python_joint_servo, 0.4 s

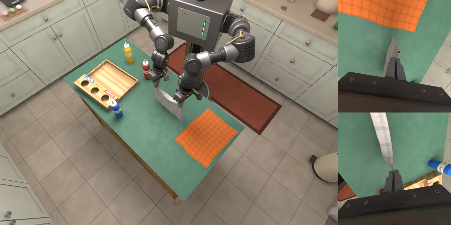R joints 119 -3 -118 86 -67 19 -75, 573 -31 176, 19 -7 -98, 93 -29 20, 3. L joints 115 17 -117 85 -65 17 50, 631 159 177, 19 -6 -98, 93 -30 20, 3. Torso joints 727. Base. Camera 1132 336 1093, -41 -21 -89, -45 89 1
right.servo_j([2.075, -0.044, -2.052, 1.500, -1.169, 0.338, -1.317])
right.gripper.move(0.003)
left.servo_j([2.007, 0.304, -2.034, 1.475, -1.142, 0.289, 0.880])
left.gripper.move(0.003)
torso.move(0.727)
base.move(0.000, 0.000, 0.000)

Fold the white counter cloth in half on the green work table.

right.servo_j([2.005, -0.047, -2.038, 1.622, -1.148, 0.214, -1.191])
right.gripper.move(0.000)
left.servo_j([1.944, 0.379, -2.022, 1.647, -1.106, 0.146, 0.964])
left.gripper.move(0.005)
base.move(0.000, 0.000, -0.001)
